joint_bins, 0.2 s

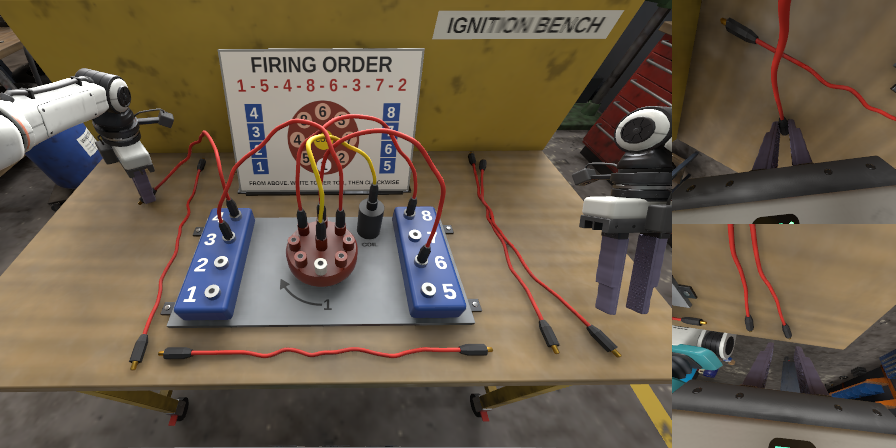R joints 104 60 -125 81 111 -108 15, 326 -446 82, -64 -1 -77, 2 -100 0, 38. L joints 89 28 -117 28 100 -75 -47, 633 462 23, 3 24 -97, -74 -65 -18, 16. Torso joints 376. Base. Head 0 50. Camera 147 0 491, 64 0 -77, 0 -100 0

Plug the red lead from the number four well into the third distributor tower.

128 128 128 128 128 128 128 77 128 128 128 128 128 128 128 0 128 128 128 128 128 128
